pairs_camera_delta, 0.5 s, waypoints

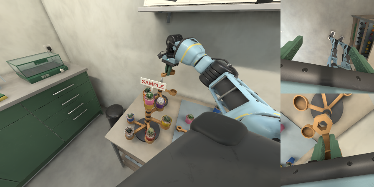R 199 -148 684, -1 77 64, -54 -54 64, 13. L -472 180 51, 0 76 64, 68 -47 56, 110. Base. Head -32 40. Camera 591, 0 -77 -64

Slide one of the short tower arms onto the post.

R: position x=-3 y=+11 z=+16 rotation rx=+0.2 ry=+0.0 rz=+0.0 grip=-12 | L: position x=+0 y=+0 z=+0 | base forward=+0 left=+0 turn_left=+0.0
